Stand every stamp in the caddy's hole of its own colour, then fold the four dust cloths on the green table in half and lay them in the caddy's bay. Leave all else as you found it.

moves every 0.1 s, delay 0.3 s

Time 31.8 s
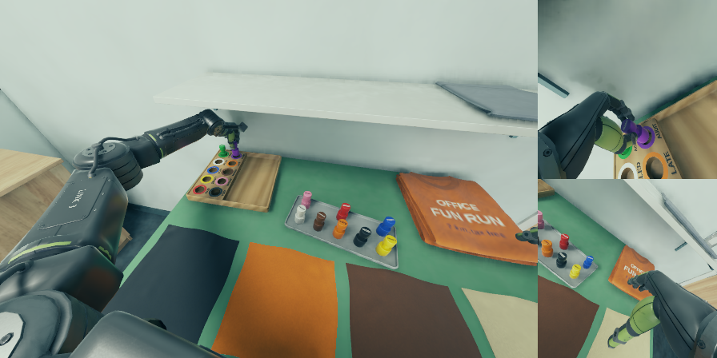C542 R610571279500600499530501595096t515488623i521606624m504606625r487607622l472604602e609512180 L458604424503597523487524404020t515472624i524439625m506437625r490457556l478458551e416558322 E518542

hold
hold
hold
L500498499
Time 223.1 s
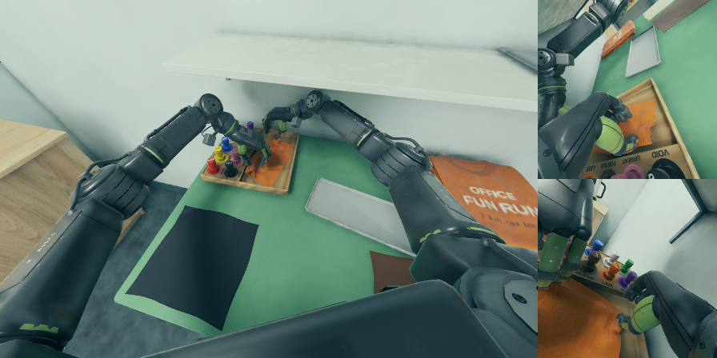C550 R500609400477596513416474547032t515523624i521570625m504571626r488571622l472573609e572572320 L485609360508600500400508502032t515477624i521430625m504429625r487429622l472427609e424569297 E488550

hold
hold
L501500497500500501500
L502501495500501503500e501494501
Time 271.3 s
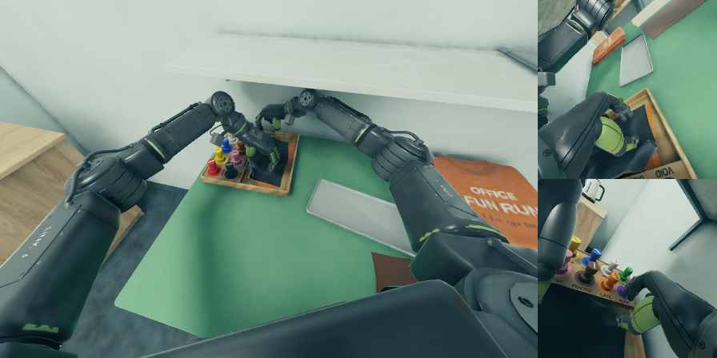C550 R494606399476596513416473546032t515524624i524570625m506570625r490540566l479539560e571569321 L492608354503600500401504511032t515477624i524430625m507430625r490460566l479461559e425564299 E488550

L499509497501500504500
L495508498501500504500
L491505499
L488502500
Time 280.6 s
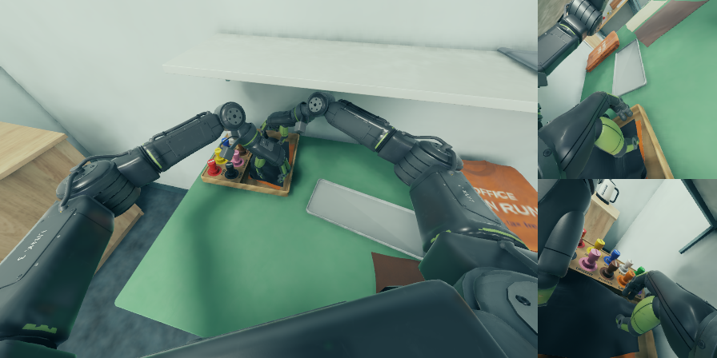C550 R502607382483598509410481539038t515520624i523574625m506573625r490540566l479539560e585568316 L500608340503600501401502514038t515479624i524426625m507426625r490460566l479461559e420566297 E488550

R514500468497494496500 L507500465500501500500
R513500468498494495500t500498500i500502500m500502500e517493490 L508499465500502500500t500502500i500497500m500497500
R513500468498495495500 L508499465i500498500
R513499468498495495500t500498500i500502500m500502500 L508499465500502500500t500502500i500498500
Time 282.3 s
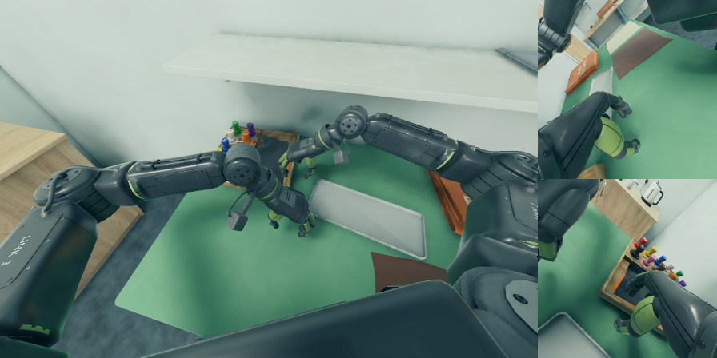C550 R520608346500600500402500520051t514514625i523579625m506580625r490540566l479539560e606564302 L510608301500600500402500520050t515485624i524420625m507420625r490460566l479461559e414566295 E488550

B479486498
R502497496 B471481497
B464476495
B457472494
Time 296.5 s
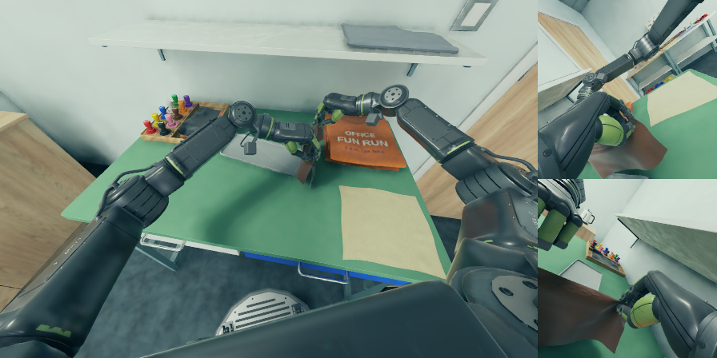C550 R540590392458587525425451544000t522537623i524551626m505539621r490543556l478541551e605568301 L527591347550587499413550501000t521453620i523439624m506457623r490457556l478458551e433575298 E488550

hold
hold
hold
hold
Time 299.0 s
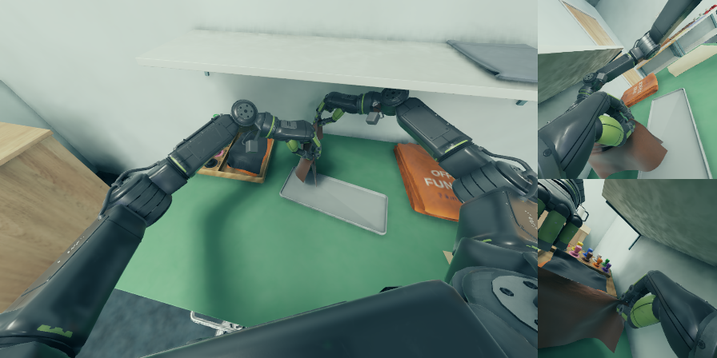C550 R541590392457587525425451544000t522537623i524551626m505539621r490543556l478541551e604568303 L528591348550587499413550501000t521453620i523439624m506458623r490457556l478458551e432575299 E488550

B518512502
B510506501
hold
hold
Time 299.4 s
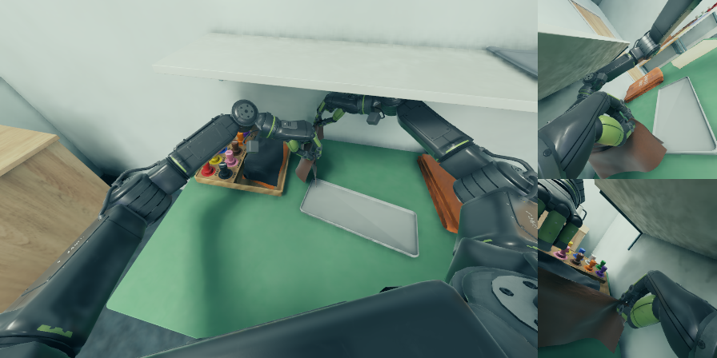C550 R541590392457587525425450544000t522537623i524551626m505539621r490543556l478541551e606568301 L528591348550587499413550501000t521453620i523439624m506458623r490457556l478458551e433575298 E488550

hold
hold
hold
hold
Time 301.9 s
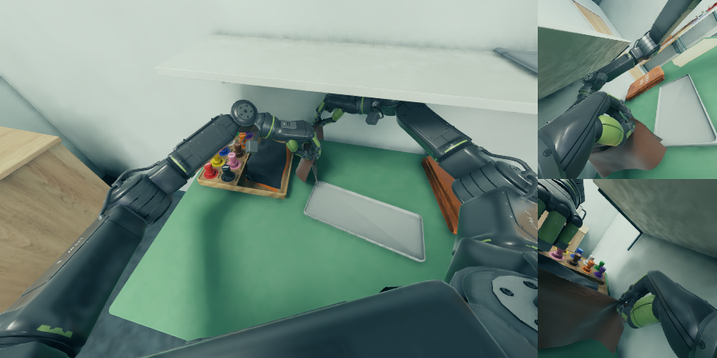C550 R540591392457587525425451544000t522537623i524551626m505539621r490543556l478541551e605569301 L527591348550587499413550501000t521453620i523439624m506458623r490457556l478458551e433575297 E488550

R491510495498499497500 L492511494500499504500
R489509496498500497500 L491510496500499504500
R488507499499500498500 L490508499500500504500
R487506501499500498500 L488506500500501504500
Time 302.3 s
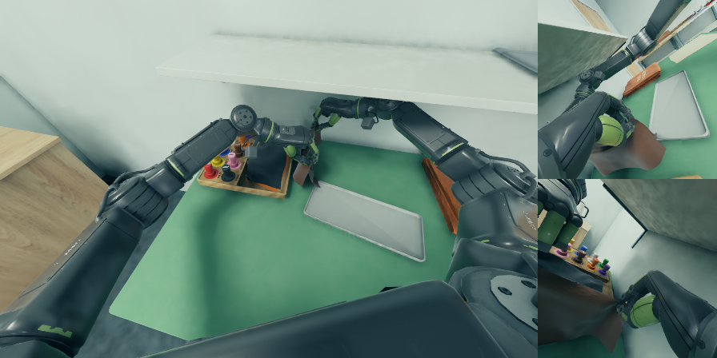C550 R538595390460589523423454544000t522537623i524551626m505539621r490543556l478541551e605569301 L525596346545589500411545500000t521453620i523439624m506458623r490457556l478458551e430577297 E488550

R485506502499500497500 L486505501500501504500
R483504502499500497500 L484504502500500504500
R482503503499500498500 L482503502500500504500
R482503503499500498500 L482503502500501504500
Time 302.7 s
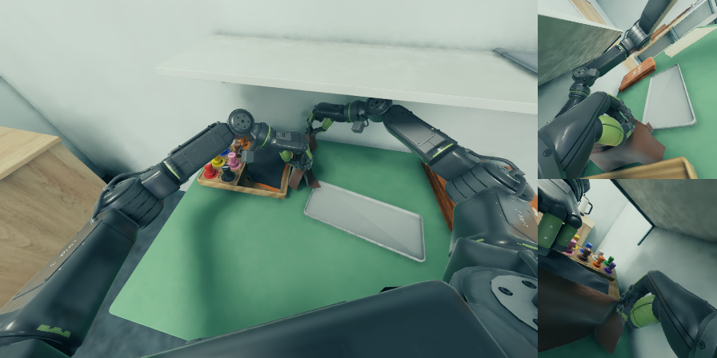C550 R533599390464591521421458545000t522537623i524551626m505539621r490543556l478541551e602570304 L520600346540592500408540500000t521453620i523439624m506458623r490457556l478458551e428576296 E488550

R481503503499500498500 L483503503500501504500
R482504503499500498500 L483504503500501504500
R483504502499500498500 L483504502500500504500
R483504502499500498500e489497509 L484504502501500503500e493495500
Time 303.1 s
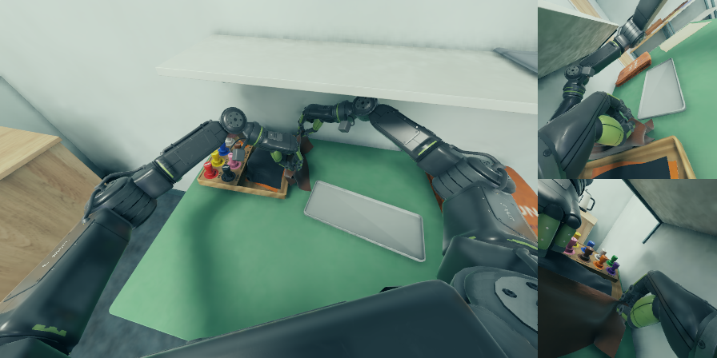C550 R526601392467592519420462546000t522537623i524551626m505539621r490543556l478541551e597570308 L513602347534594499406534501000t521453620i523439624m506458623r490457556l478458551e425575296 E488550

R484504502499501498500 L484504501501501503500
R483503502499501498500 L484504502500501504500
R483504502499500498500 L484504502500500504500
R483504502 L484504502500500503500
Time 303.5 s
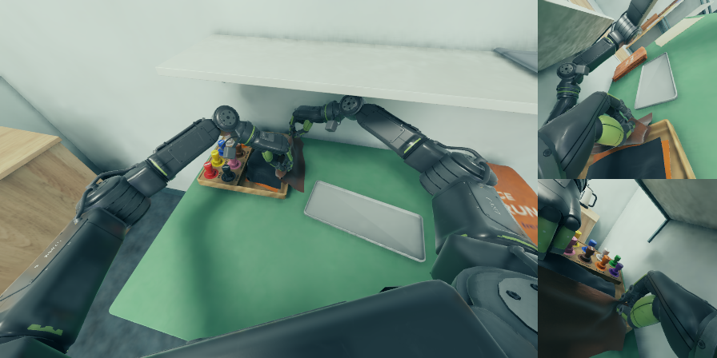C550 R518604393470594517419465547000t522537623i524551626m505539621r490543556l478541551e593569311 L506604349529596500404529502000t521453620i523439624m506458623r490457556l478458551e422573296 E488550

R483504503499500498500 L484504502500500503500
R483504503 L484504502500501503500
R483504502499500498500 L484504502500501503500
R484504502499500498500 L484504502500501503500
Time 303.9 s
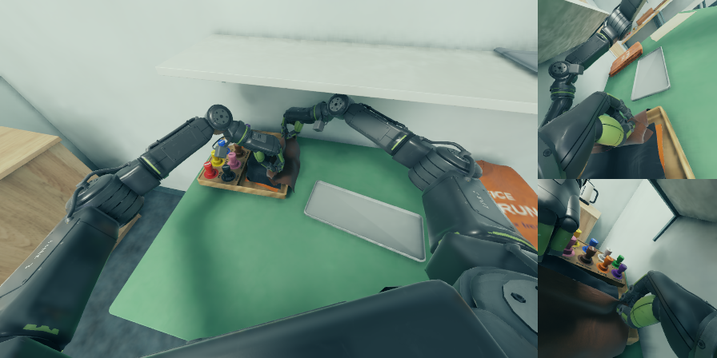C550 R512606394471594516418467547000t522537623i524551626m505539621r490543556l478541551e589570314 L500606350525597499403525503000t521453620i523439624m506458623r490457556l478458551e420573295 E488550

R484504502500500498500 L484505502500501503500
R484504502500499498500 L485505502501501502500
R484504502 L485504501501501502500
R486503502499500499500 L487503501500501502500
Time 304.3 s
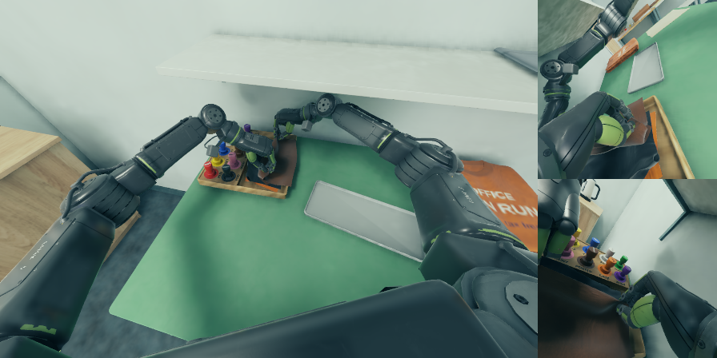C550 R504609396475596514417471548000t522537623i524551626m505539621r490543556l478541551e581570318 L492609352520598499402520504000t521453620i523439624m506458623r490457556l478458551e418572295 E488550

R489502501499500499500 L490502501500501502500
R492501501500499499500 L493501500
R495501500 L494501500500500501500
R497499499
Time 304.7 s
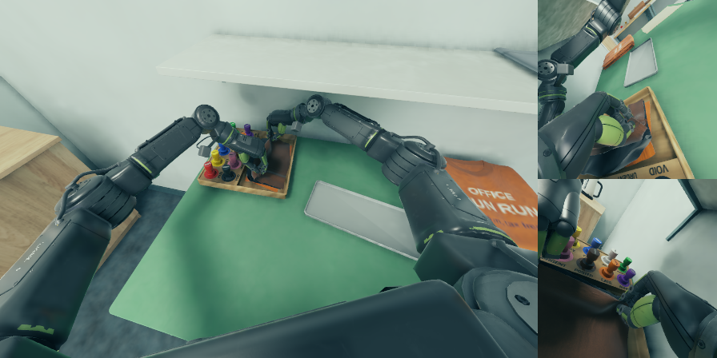C550 R498611397476596513416473547000t522537623i524551626m505539621r490543556l478541551e575570320 L487611353517599499402517506000t521453620i523439624m506458623r490457556l478458551e417572294 E488550

hold
hold
hold
R499499499
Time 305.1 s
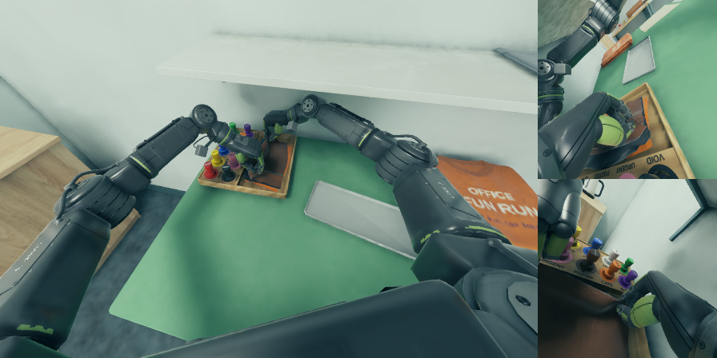C550 R497611397477596513415474547000t522537623i524551626m505539621r490543556l478541551e573570320 L485612353516599499401516506000t521453620i523439624m506458623r490457556l478458551e417572294 E488550

L498499499
R497499499 L497499499500501501500
R495500500 L495499499500501503500
R494500500 L494500500501501504500
R493500500500500499500 L493500500501501504500
R492500500500499499500 L493500500500501504500
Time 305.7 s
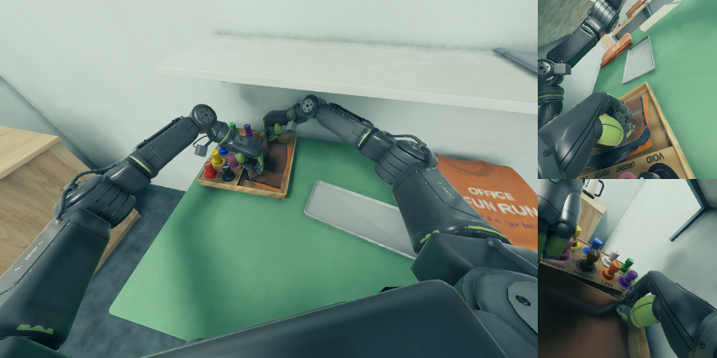C550 R496612397477596513415474546000t522537623i524551626m505539621r490543556l478541551e572570320 L484612353515599499401515507000t521453620i523439624m506458623r490457556l478458551e417572294 E488550

R491500501 L493500500500501504500
R492500501 L493500500501501504500
R493499500 L494500500501501504500
R495499500 L495499500
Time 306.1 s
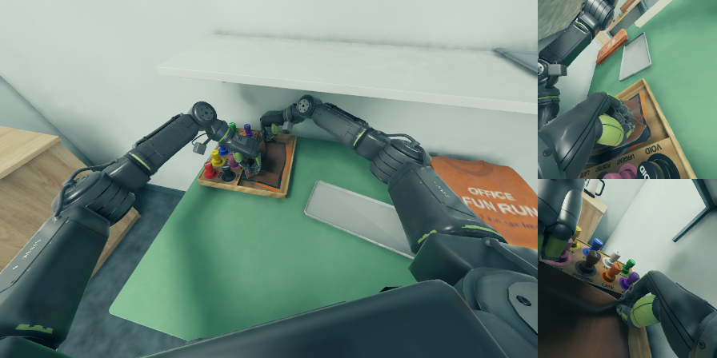C550 R493612398478597512415474546000t522537623i524551626m505539621r490543556l478541551e569570321 L481612354509600499401509509000t521453620i523439624m506458623r490457556l478458551e418570295 E488550

L497499500500501502500
R498499499 L498499499500500501500
hold
hold
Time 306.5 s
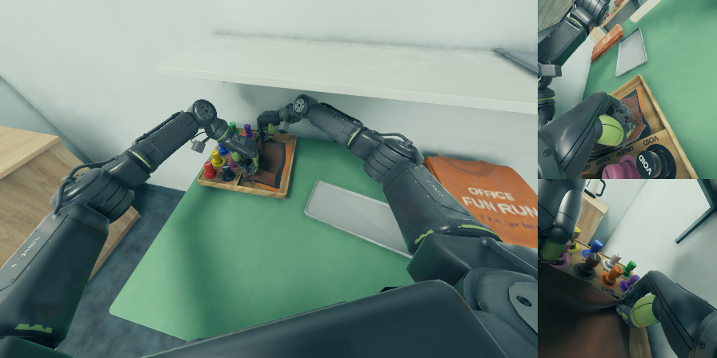C550 R490613398478597512415474546000t522537623i524551626m505539621r490543556l478541551e567571322 L479613355504600500401504510000t521453620i523439624m506458623r490457556l478458551e418569295 E488550

hold
Rt498530486i495483492m499494496r500500501l500500501 Lt499481489i498511496m498509492r500500501l500501501
Rt496514494i498496497m501508501r500498503l500500503 Lt496496498i499504499m500496499r500502503l501502503
Rt494495500i500511500m501523504r500499505l501498507 Lt495515503i501496501m500483502r500501505l501502506
Rt494487502i501516500m501527505r500499505l500499505 Lt494522504i501493501m500480502r500501505l501502507
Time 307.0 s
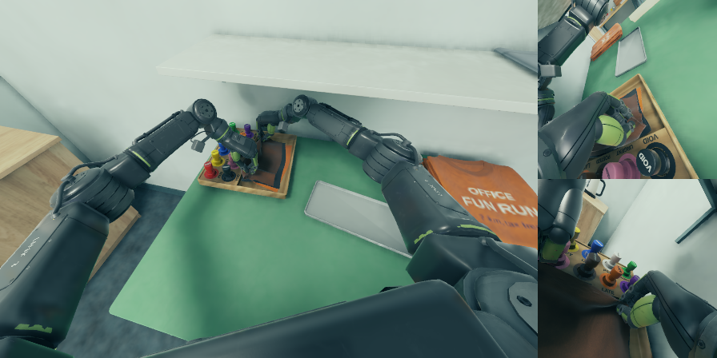C550 R490613398478597512415474546000t522538623i524551626m505539621r490543556l478541551e566571322 L478613355503600500401503510000t521453620i523439624m506458623r490457556l478458551e418569295 E488550

Rt494484502i500517499m500524503 Lt493525504i501493501m500477502
Rt498490501i500509499m500510500r500500502l500500502 Lt497514502i500496501m500486501r500500502
Rt499497500i500502500m500502500r500500502 Lt500503501m500494501r500500502l500500502
Rr500500502 Lr500500502l500500501
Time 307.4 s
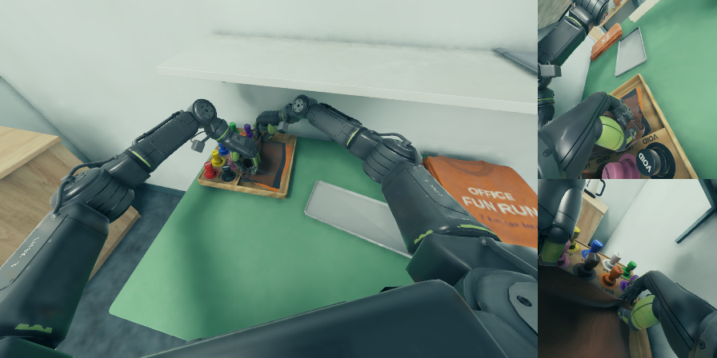C550 R490613399478597512415474546024t516528624i524566625m506567625r490541562l478540557e566571322 L478613354503600500401503510022t515472624i524432625m506437624r490459562l479461558e418569295 E488550

Rt500501500r500500502 Lm500501500r500500502
Rl501499501
Rr500499501 Lr500501501
Rr500499501 Lr500501501
hold
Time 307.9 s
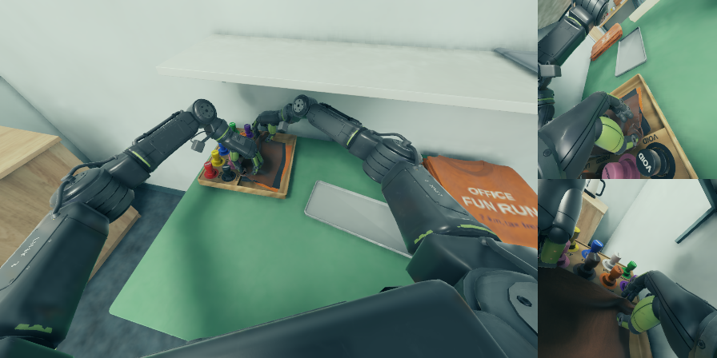C550 R490613398478597512415474546028t515525624i524568625m506569625r490541565l479539560e566571322 L478613354503600500401503510029t515475625i523431626m506431625r490460566l479461560e418569295 E488550

hold
R500496498 L500496499500500499500
R500493497 L500493498500500498500e499495501
R501489497500499501500 L500490498500500498500
R501487497 L500488498500499497500
R501487497501500501500 L500488498500499497500
R501489497 L499489498500499497500
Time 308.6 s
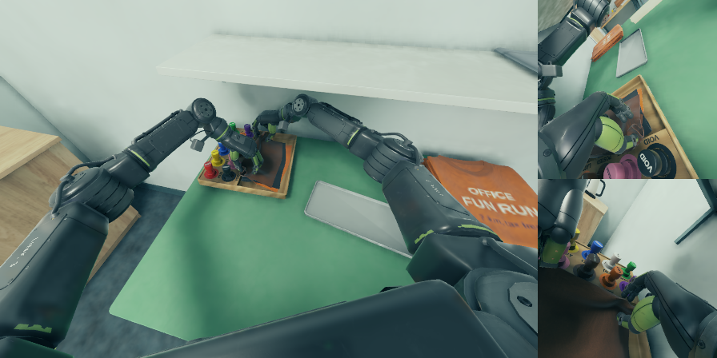C550 R490612398477597512415474546028t515525624i524568625m506569625r490540566l479539560e567570322 L479611354505600499401505510029t515475625i523431626m506431625r490460566l479461560e417567295 E488550

R501491497e503493501 L500491498
R499493497 L500493498500500498500
hold
R500498499
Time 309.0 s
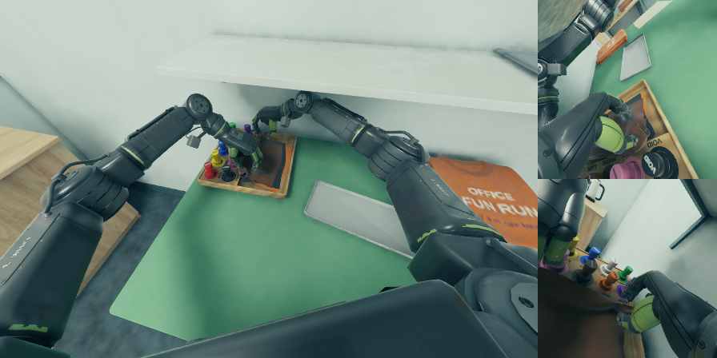C550 R491607398476596513415473545028t515525624i524568625m506569625r490540566l479539560e570568322 L479607354509600500401509509029t515475625i523431626m506431625r490460566l479461560e415567295 E488550

hold
hold
hold
R499500500 L499500499500499501500
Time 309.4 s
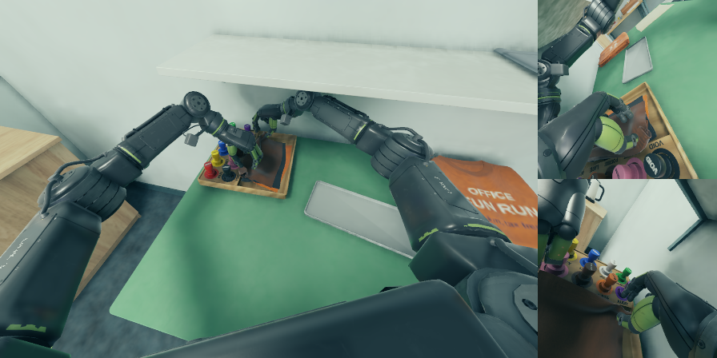C550 R491606397476596513415473545028t515525624i524568625m506569625r490540566l479539560e570567322 L479606354510599499401510509029t515475625i523431626m506431625r490460566l479461560e415567295 E488550

R499501501500501500500 L499501499500497502500
R498502502 L498502499500497503500
R498502503500502500500 L498502499500497503500
R498501503 L498502499500497503500
R499501503500501499500 L498502499501497503500
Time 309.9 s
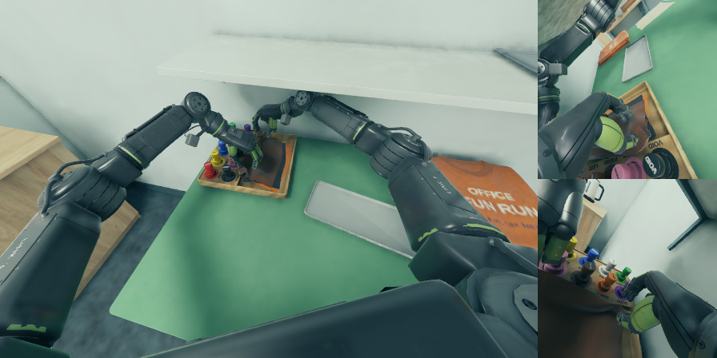C550 R491606398476596513415473546028t515525624i524568625m506569625r490540566l479539560e569567322 L479606354508600499401508506029t515475625i523431626m506431625r490460566l479461560e415567295 E488550

R499502503500501499500 L498503499501497503500
R499502503500502499500 L498503500500498503500
R498503503 L499503499500498503500
R499503502500501500500 L500503499
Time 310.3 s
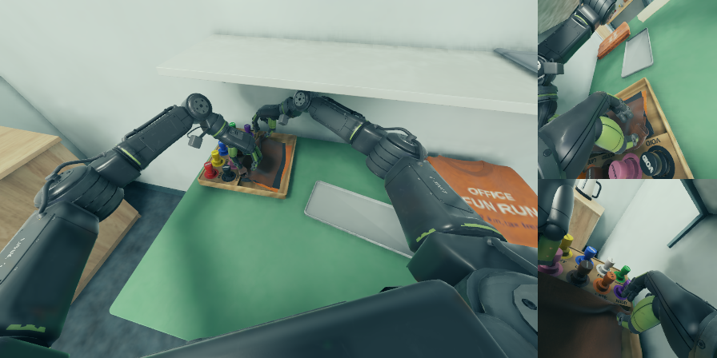C550 R490608400477596513416474547028t515525624i524568625m506569625r490540566l479539560e566567323 L478608354504600500400504502029t515475625i523431626m506431625r490460566l479461560e414566294 E488550

R499504500 L500504499500499502500
R499504500500501499500 L500504498500499503500
R499504500 L500503498
R499503500 L500503499500500502500
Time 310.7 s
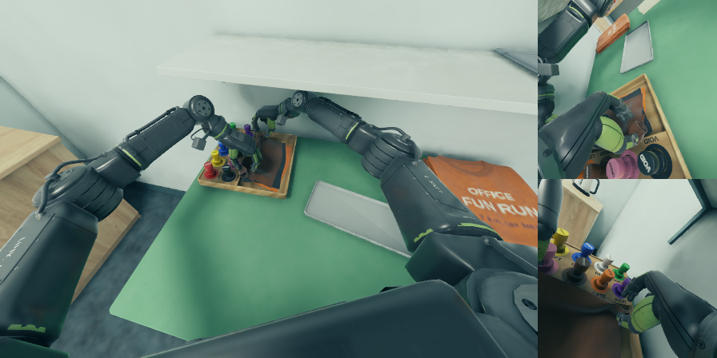C550 R490610402478597513417474549028t515525624i524568625m506569625r490540566l479539560e564568323 L477610354500600500400500499029t515475625i523431626m506431625r490460566l479461560e414566295 E488550

R500504499 L500503499
R500503499500500499500 L500502499500500501500
R500502499 L500502499500499501500
R499501498
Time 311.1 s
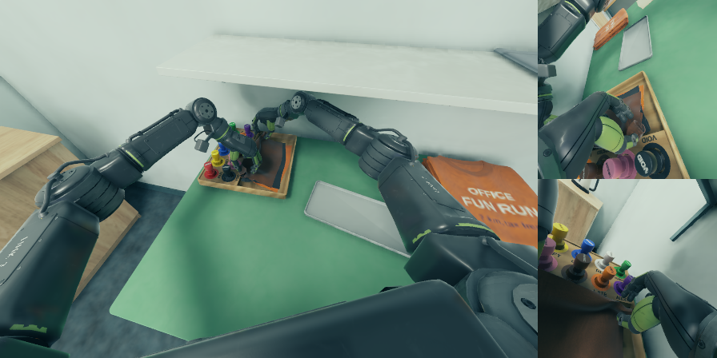C550 R490612402479597513417475550028t515525624i524568625m506569625r490540566l479539560e563569323 L478612354496600500400496499029t515475625i523431626m506431625r490460566l479461560e415566295 E488550

R500500498
hold
hold
hold
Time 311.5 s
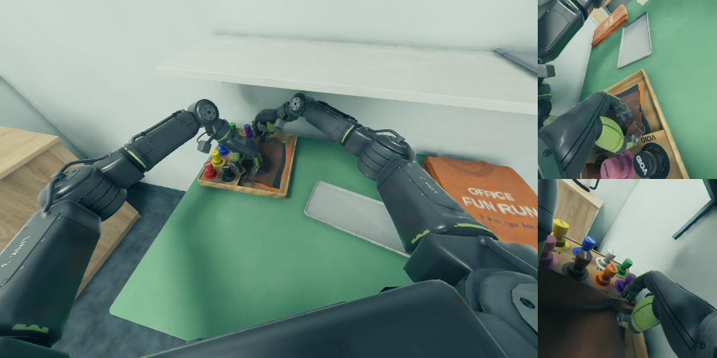C550 R490613402479597513417476550028t515525624i524568625m506569625r490540566l479539560e563569323 L478613354495600500400495498029t515475625i523431626m506431625r490460566l479461560e415567295 E488550

hold
Rt500505500i500495500m500495500 Lt500493500i500506500m500505500
hold
Rt500504500i500495500m500495500 Lt500494500i500506500m500505500
Rt500504500i500495500m500495500 Lt500494500i500506500m500505500
Ri500495500m500495500 Lt500494500i500506500m500505500
Rt500504500i500494500m500494500 Lt500494500i500506500m500505500
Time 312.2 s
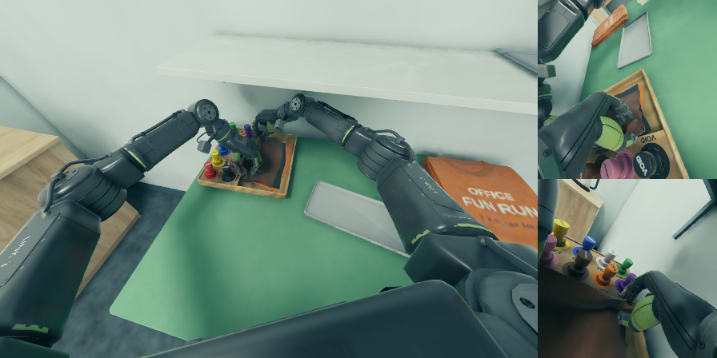C550 R490613402479597513417476550020t515529624i524564625m506564625r490540566l479539560e563569323 L478613354495600500400495498018t515469625i523436626m506436625r490460566l479461560e415567295 E488550

Rt500504500i500494500m500494500 Lt500494499i500507499m500505500
Rt500504500i500494500m500494500 Lt500494499i500507499m500505500
Rt500504500i500494500m500494500 Lt500494500i500506500m500505500
Rt500504500i500494499m500494499 Li500505500m500505500
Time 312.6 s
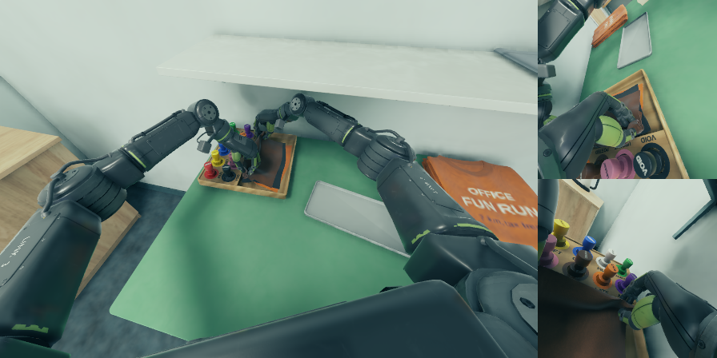C550 R490613402479597513417476550009t515534624i524558626m506558626r490540566l479539560e563569323 L478613354495600500400495498005t515463625i524444626m506442625r490460566l479461560e415567295 E488550

Rt500505500i500493498m500494499 Lt500493499i499506498m500506499
Rt500506500m500494499 Lt500492499i499506498m500507499
Rt500509498i498497499m499495498 Lt500495498i499503499m500505499
Rt502524490i496490496m498488493r500500498l500501498 Lt502479493i497509497m499510495r500500499l500500499
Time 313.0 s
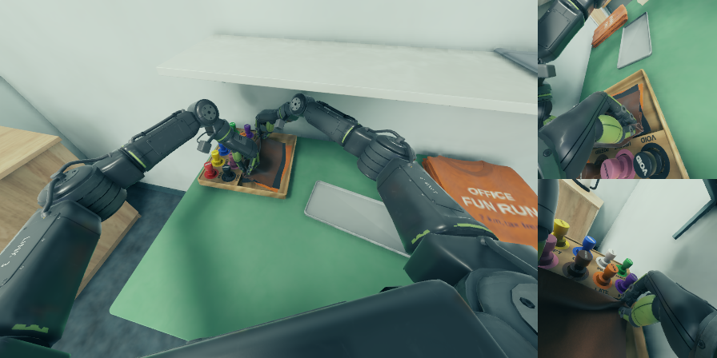C550 R490613402479597513417476550001t515536625i524552626m506552626r490540566l479539560e563569323 L478613354495600500400495498000t515460626i525448626m506446626r490460566l479461560e415567295 E488550

Rt504537481i494483492m497482488r500500497l500500497 Lt504464485i494515493m498517490r500500497l501500497
Rt505540478i493480490m499480487r500500497l501500497 Lt506454477i493519490m498521487
Rr500500497l501500497 Lr500500497l501499497
Rm498481488r500500497 Li492517491r500500497l501500497
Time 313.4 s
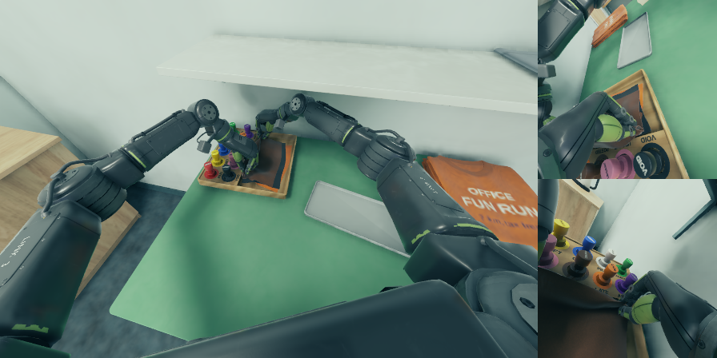C550 R490613402479597513417476550000t515538625i524549625m504549626r490540564l479539558e563569323 L478613354495600500400495498000t514461626i524452625m506449627r490460565l479461559e415567295 E488550

Ri493482491r500500497l500500498 Lr500500497l500500498
Rr500500497l500500498 Lr500500497l500500498
Rl500500498 Lr500499497l500500498
Rr500501498l500501498 Ll500499498
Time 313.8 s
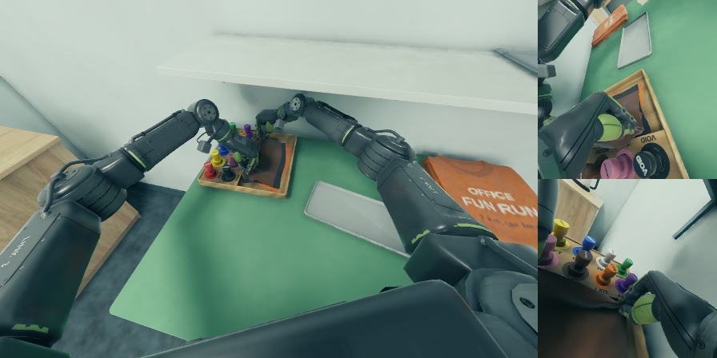C550 R490613402479597513417476550000t516539625i525549625m506549626r490540561l479539555e563569323 L478613354495600500400495498000t514459626i524452625m506448627r490460561l479461555e415567295 E488550

Lr500499498
Rr499501499l500501499 Ll500499499
Rr499501499l500501499 Lr499499499l500499499
hold
